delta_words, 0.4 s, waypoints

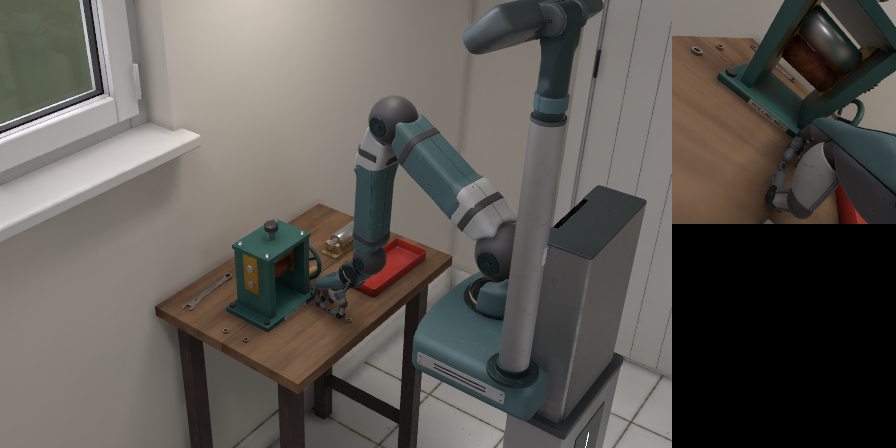R -11 1271 1678, 0 100 0, -70 0 72, 9, tips 18 29 106, 19 62 107, 7 45 64. Base. Camera 1266, 0 52 85, 100 0 0

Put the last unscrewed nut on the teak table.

R right 1 up 14 near 1 tipaway 0 open 2t500499500i500501500m500500500 B500500500
